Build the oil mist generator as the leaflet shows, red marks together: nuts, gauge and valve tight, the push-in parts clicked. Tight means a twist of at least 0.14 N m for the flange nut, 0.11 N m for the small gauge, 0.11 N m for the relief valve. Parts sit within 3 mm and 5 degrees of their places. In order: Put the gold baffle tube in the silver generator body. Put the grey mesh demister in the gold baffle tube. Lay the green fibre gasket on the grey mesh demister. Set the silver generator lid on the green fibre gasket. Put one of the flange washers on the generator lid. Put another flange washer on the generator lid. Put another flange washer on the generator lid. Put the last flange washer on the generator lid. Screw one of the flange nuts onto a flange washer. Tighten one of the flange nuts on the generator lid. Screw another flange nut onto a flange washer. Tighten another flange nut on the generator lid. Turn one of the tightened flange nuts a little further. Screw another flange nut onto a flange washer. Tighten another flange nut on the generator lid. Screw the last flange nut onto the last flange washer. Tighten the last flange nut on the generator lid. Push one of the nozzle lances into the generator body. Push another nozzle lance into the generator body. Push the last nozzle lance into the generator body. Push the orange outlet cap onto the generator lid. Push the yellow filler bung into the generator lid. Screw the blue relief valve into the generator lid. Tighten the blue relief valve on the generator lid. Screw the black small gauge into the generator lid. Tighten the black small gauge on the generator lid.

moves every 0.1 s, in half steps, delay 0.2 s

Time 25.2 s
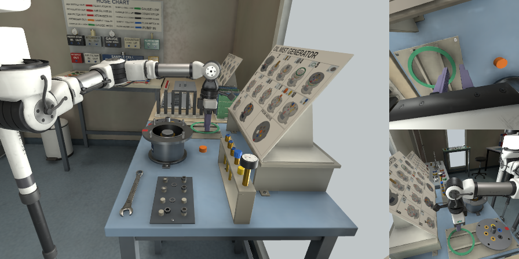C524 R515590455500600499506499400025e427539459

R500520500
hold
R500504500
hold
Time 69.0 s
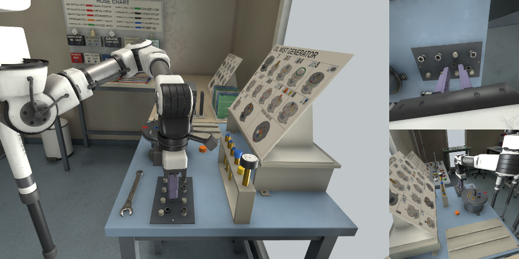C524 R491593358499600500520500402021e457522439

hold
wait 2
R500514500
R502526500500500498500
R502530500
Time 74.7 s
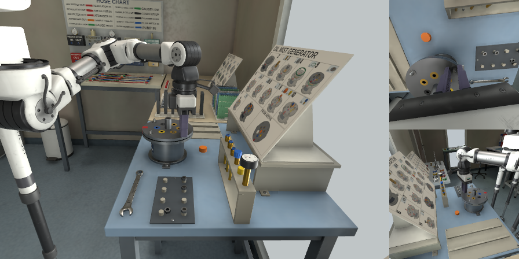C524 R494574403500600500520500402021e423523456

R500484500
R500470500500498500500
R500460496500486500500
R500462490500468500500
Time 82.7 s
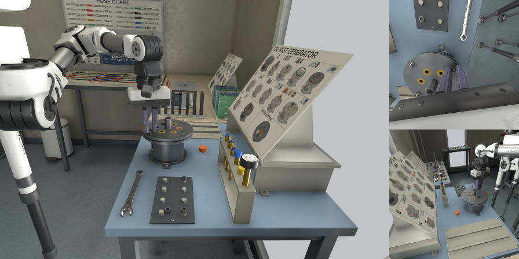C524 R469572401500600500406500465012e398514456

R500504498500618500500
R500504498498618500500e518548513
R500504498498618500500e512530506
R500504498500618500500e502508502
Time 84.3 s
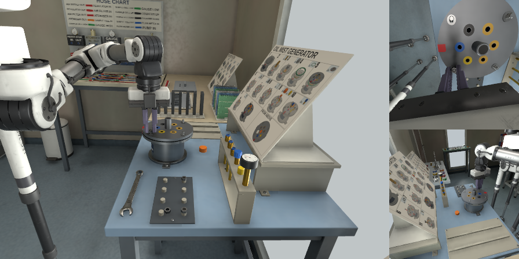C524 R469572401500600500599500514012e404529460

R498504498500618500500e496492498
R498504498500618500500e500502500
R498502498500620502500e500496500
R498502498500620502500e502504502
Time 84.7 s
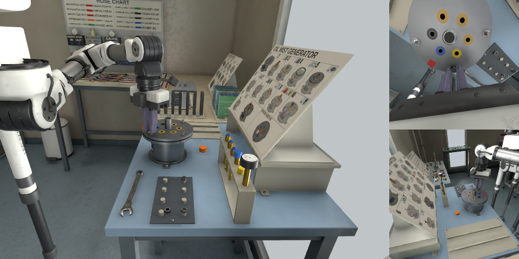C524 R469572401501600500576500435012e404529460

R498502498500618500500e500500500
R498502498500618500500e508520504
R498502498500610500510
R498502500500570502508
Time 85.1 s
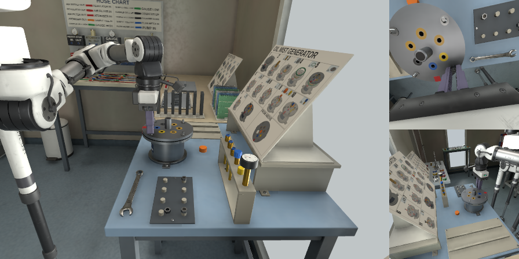C524 R469572401500600500501500400012e404529460

R498502500500528502500
hold
R500502500500492500500
R502500500500452500500
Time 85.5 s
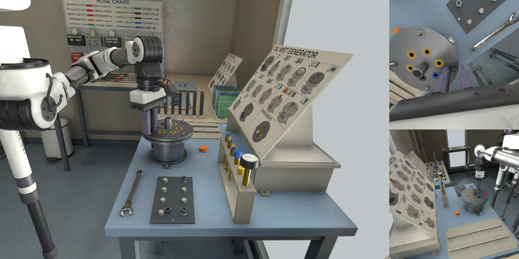C524 R469572401500600500459500409021e407535461

R500500500500408500500e476450491
R500498500500384500500
R500498500500380500500
R500500500500380500500e473434481
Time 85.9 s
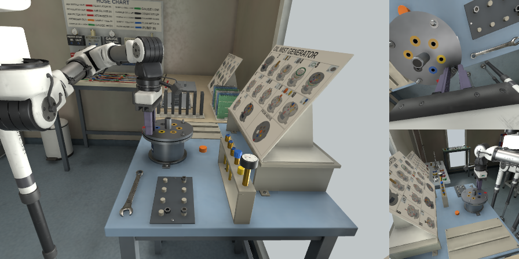C524 R469573401500600500502500400020e404530461

R500500500500380500500e477442481
R500500500500380500500e488470490
R500500500500380500500e498502502
R500500500500380500500e500508504
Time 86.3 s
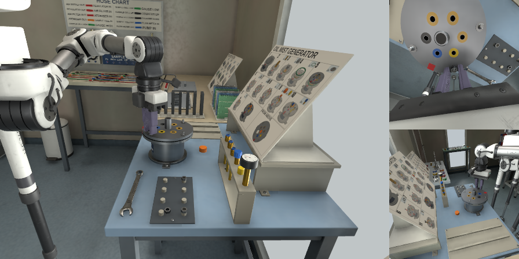C524 R469573401500600500578500438020e399517457

R500500500500380500500e498500500
R500500500500380500500e500502500
R500500500500380500500e502508502
R500500500500380500500e498496498
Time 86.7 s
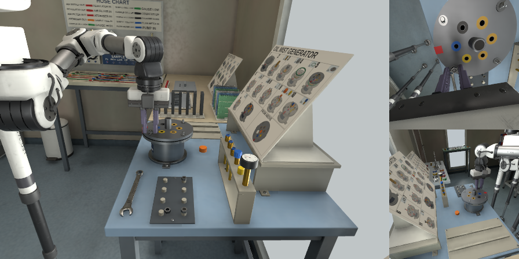C524 R469573401500600500598500520020e399516457

R500500500500380500500e498496498
R500500500500380500500e500500500
R500500500500380500500e500498500
R500500500500380500500e502502500
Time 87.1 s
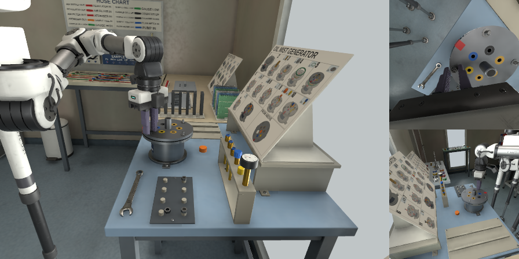C524 R469573401500600500548500588020e399516456

R500500500500380500500e502506502
R500500500500380500500e500502500
R500500500500378500500e502500498
R500500500500378500500e500496498
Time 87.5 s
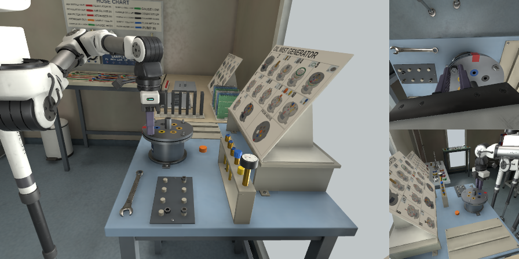C524 R469573401500600500464500593020e399517457

R500500500500380500500e498494498
R500500500500380500500e502502500
R500500500500388502480
R500500500500428500500e494480492
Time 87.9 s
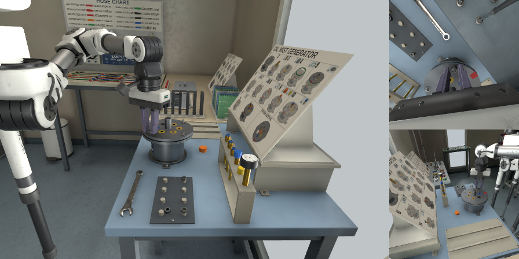C524 R469573401500600500405500532020e399516456

R500500500500472500500
hold
hold
hold
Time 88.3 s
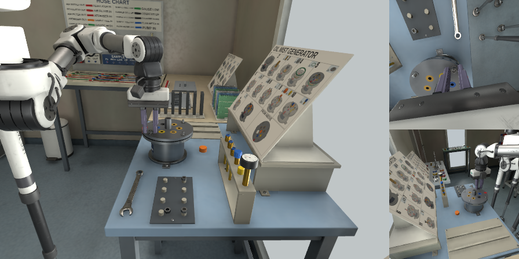C524 R469573401500600500401500489013e398514456

hold
hold
R500500500500548500500
R500500500500598500500
R500500500500620500500
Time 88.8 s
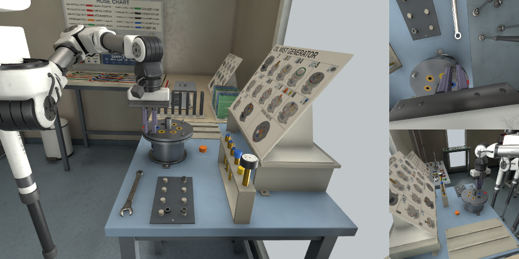C524 R469573401500600500400500492012e398514456

R500500500500620500500e527568519
R500500500500620500500e522552513
R500500500500620500500e512528506
R500500498500620500500e502502502
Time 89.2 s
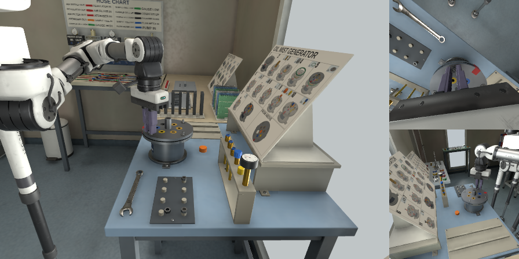C524 R469573401500600500429500570012e402526459

R500500498500620500500e504506502
R500500498500620500500e500500502
R500500498500620500500e500502502
R500500498498620500500e500502500
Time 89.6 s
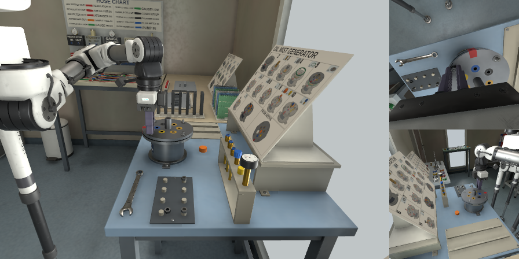C524 R469573401500600500508500600012e404529460

R500500498498620500500e496492498
R500500498498620500500e500500500
R500500498500620500500e500502502
R500500498498620500500e500502500
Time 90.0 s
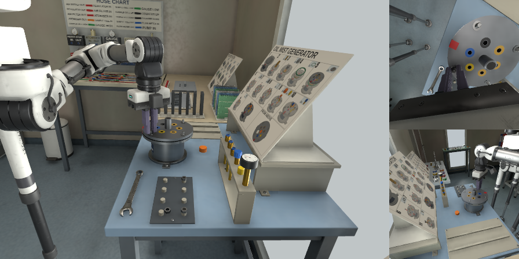C524 R469573401500600500581500558012e404529460

R500500498498620500500e500502500
R500500498498620500500e496494500
R500500498500622500500e500500502
R500500498500622500500e502504502
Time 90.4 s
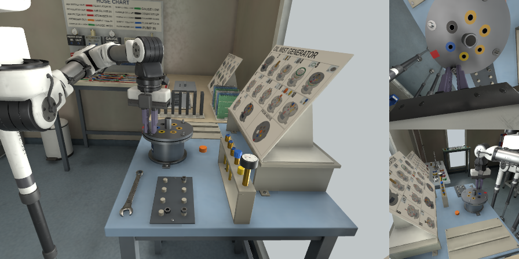C524 R469573401500600500597500476012e404530460

R500500498498620500500e498500500
R498502498498620500500e498506502
R498502498498620500500e498502500
R498502498498620500500e506518502
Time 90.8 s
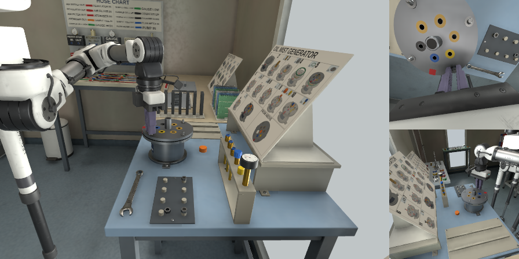C524 R469573401500600500543500410012e404529460

R498502498498612500510
R498502498498572500508
R498500498500528500500
hold
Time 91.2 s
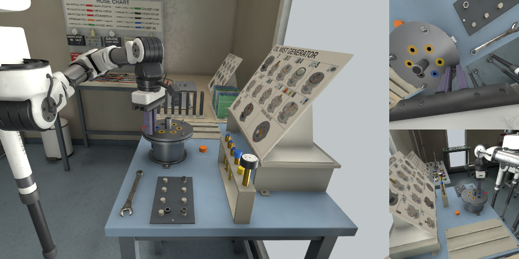C524 R469573401500600500464500407012e406533461

hold
hold
R500502500498492500500
R500500500500452500500e488472496
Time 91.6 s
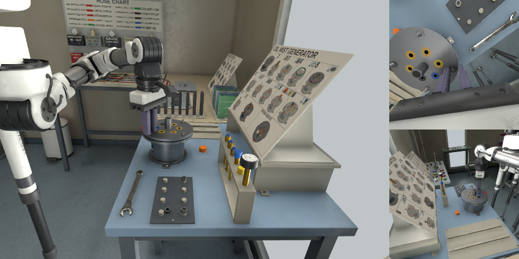C524 R469573401500600500459500409020e407535461

R500500502500408500500
R500498502500384500500
R500500500500380500500e475436483
R500500500500380500500
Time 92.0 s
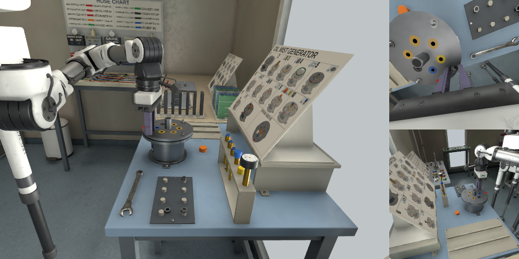C524 R469573401500600500502500400020e404530460

R500500500500380500500
R500500500498380500500e488470490
R502500500498380500500e498502502
R500500500500380500500e502510504
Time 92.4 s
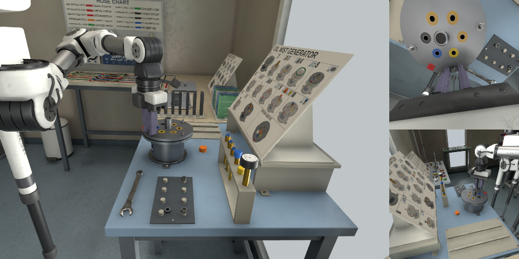C524 R469573401500600500578500438020e399517457

R500500500500380500500e500502500
R500498500500380500500e502502500
R500500500500380500500e504508502
R500500500500380500500e500496498
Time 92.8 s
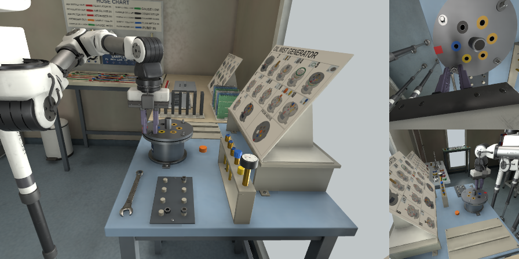C524 R469573401500600500598500520020e399517457

R500500500500380500500e500496498
R500500500500380500500e500500500
R500500500500380500500e500500498
R500500500500380500500e500502500
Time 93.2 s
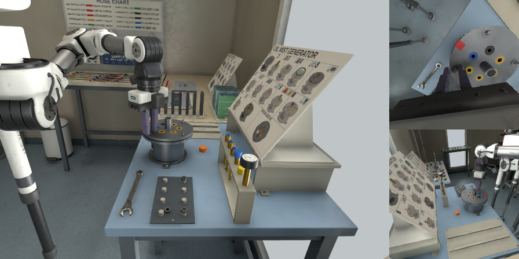C524 R469573401500600500548500588020e399516457

R500500500500380500500e502506502
R500500500500380500500e500494498
R500500500500378500500e500496498
R500500500500378500500e500500500
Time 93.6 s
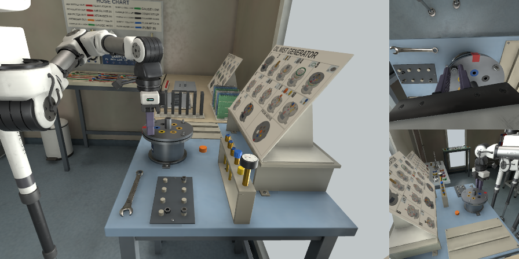C524 R469573401500600500464500593020e399517457

R500500500500380500500e500500500
R500500500500380500500e502502500
R500500500500388500480e496488494
R500500500500428500500
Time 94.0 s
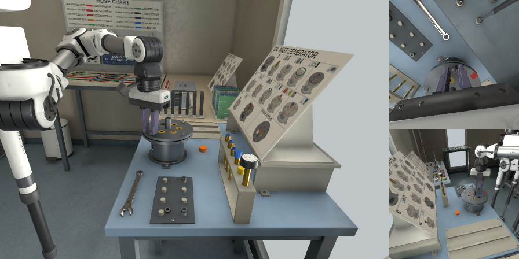C524 R469573401500600500405500532020e399516457

hold
hold
hold
hold
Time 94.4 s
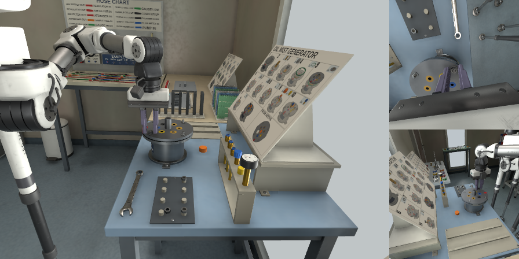C524 R469573401500600500401500490017e398514455

hold
hold
R500500500500548500500
R500500500500596500500
R500500500500618500500e525568523
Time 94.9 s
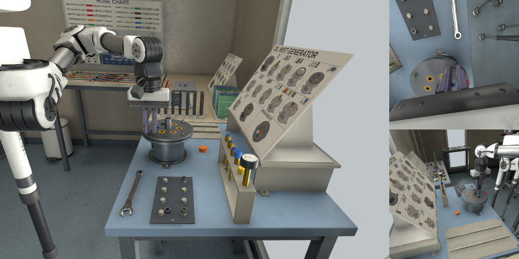C524 R469573401500600500401500490012e398514455

R500500500500620500500
R500500500500620500500e520548513
R500500500500620500500e512526506
R500500498500620500500e502504502
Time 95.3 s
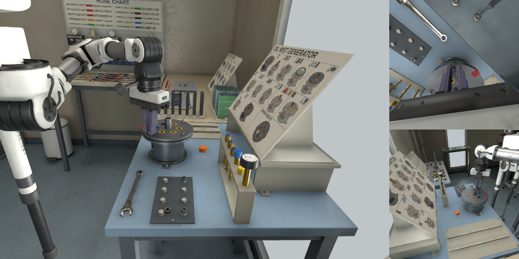C524 R469573401500600500421500562012e402526460

R500500498500620500500e504508502
R500500498500620500500e500500500
R500500498498620500500e500502500
R500502498498620500500e500502500
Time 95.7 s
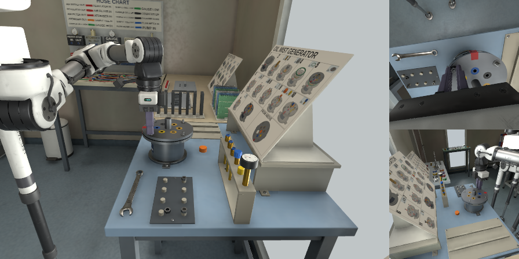C524 R469573401500600500497500600012e404530460

R500502498500620500500e498492498
R500502498500620500500e500500500
R500502498500620500500e500500500
R500502498498620500500e500502500
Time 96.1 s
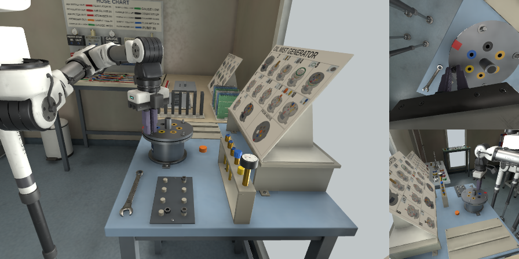C524 R469573401500600500574500567012e404529460

R500502498498620500500e502504500
R500502498500622500500e500500500
R500502498500622500500e504508502
R500502498500620500500e502502500
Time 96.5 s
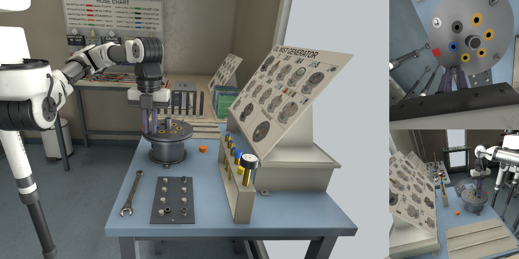C524 R469573401500600500599500486012e404530460

R500502498500620500500e498492498
R498502498500620500500e500502500
R498502498500620500500e498498500
R498502498500620500500e504510502
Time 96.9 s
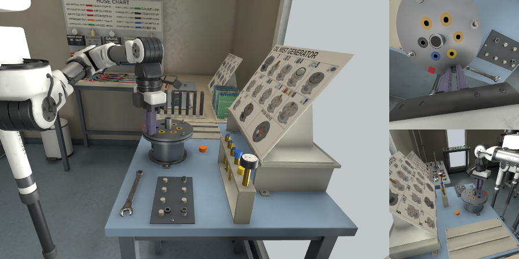C524 R469573401500600500553500415012e404530460

R498502498500612500510
R498502498500572500508
R498502498500528500500
hold
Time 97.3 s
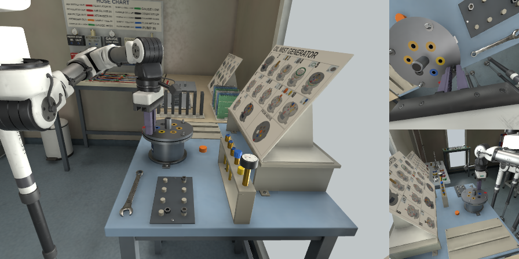C524 R469573401500600500471500404012e405533461

R500500500500492500500
R500500500500452500500e488472496
R500498500500408502500
R500498500500384500500
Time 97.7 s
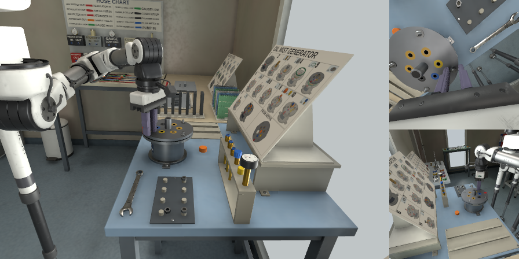C524 R469573401500600500461500408020e406535461

R502500500500380500500e473436485
R500500502500380500500
R500500502500380500500e482456485
R500500500500380500500e488474492
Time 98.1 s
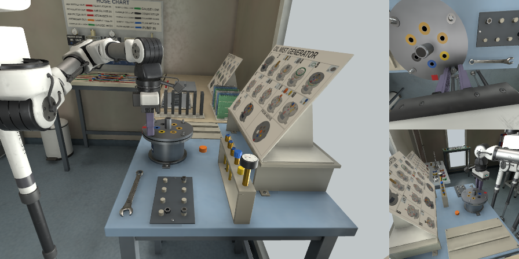C524 R469573401500600500535500406020e402523459

R500500500500380500500e496494498
R500500500500380500500e498502502
R500500500500380500500e498500500
R500500500500380500500e500504502
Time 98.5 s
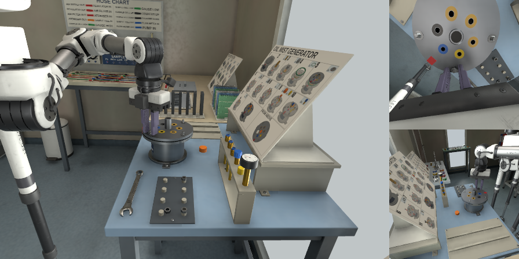C524 R469573401499600500594501466020e399516456

R500500500500380500500e502510504
R502500500500380500500e498496500
R500500500500380500500e498496498
R500498500500380500500e500502500
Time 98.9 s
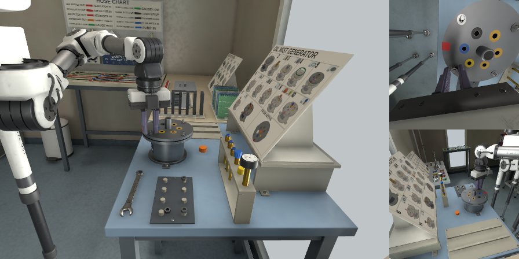C524 R469573401500600500586501550020e399517457

R500500500500380500500e500500500
R500500500500380500500e502502500
R500500500500380500500e502508502
R500500500500380500500e500496496
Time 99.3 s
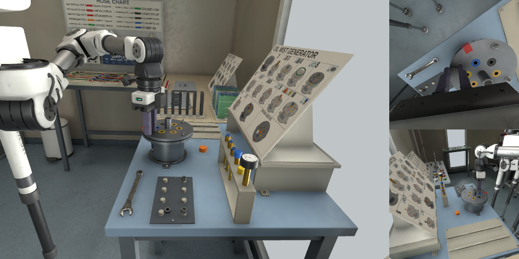C524 R469573401500600499517501598020e399517457

R500500500500378500500e500498498
R500500500500378500500e500498498
R500500500500380500500e500496498
R500500500500380502500e504502500
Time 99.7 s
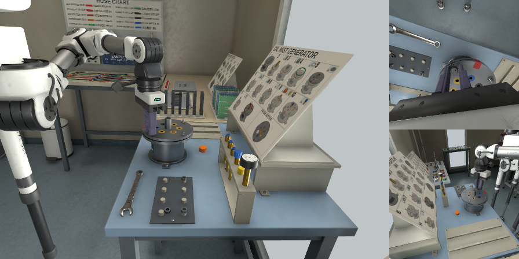C524 R469573401500600500435500576020e399517457

R500500500500388502480e498490496
R500500500500428500500
hold
R500500500500496500500
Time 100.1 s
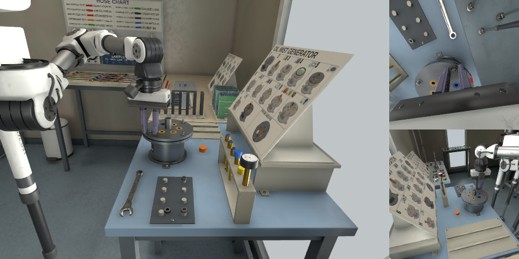C524 R469573401500600499400500502020e399516456

hold
hold
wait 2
R500500500500548500500
R500502500500596500500
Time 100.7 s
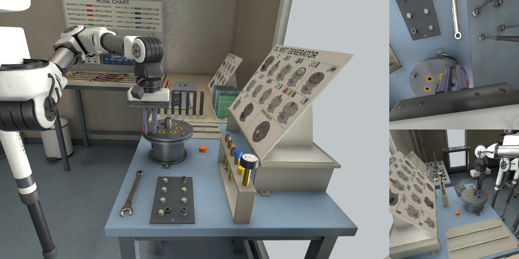C524 R469573401500600500401500489012e398514456

R500502500500618500500e527568523
R500502498500620500500
R500502498500622500500e520546513
R500502498500620500500e510524506
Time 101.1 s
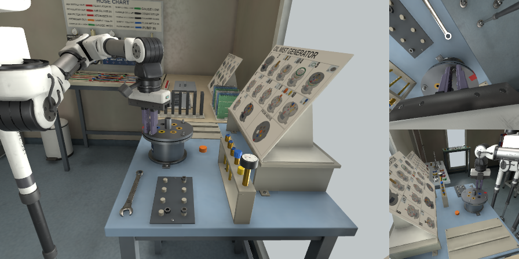C524 R469573401500600500410500543012e401523459

R500502498500620500500e502506502
R500502498500620500500e504508502
R500502498500620500500e500502502
R500502498500620500500e500504502
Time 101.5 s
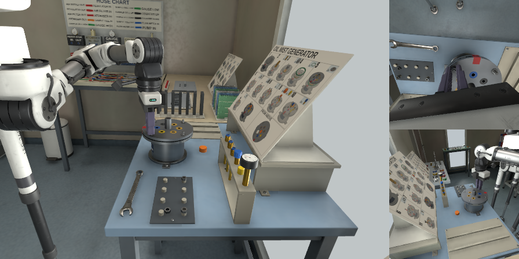C524 R469573401500600500475500597012e404529460

R500502498498620500500e500502500
R500502498498622500500e498500500
R500502498498622500500e500506502
R500502498498620500500e500502500
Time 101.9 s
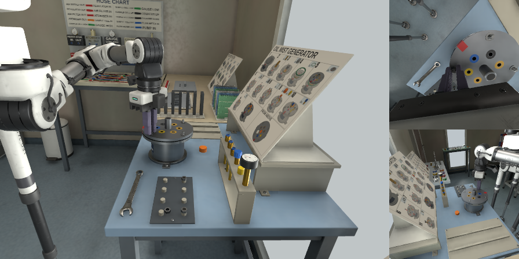C524 R469573401500600500558500582012e404530460

R500502498498620500500e496496500
R500502498498620500500e498500500
R500502498498620500500e498498500
R500502498498620500500e502508502
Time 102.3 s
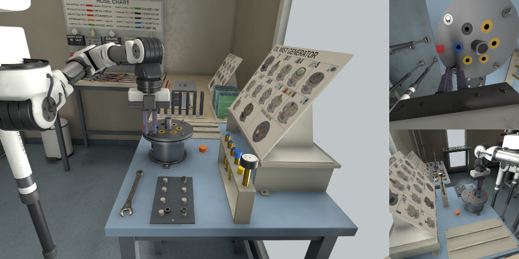C524 R469573401500600500600500508012e404530460

R500502498500620500500e500502502
R500502498500620500500e502506502
R500502498498620500500e500502500
R500502498498622500500e498500500
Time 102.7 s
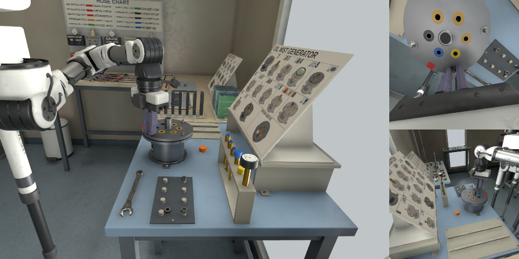C524 R469573401500600500570500429012e404530460

R500502498498622500500e502510502
R500502498498612500500
R500502498498572500500
hold
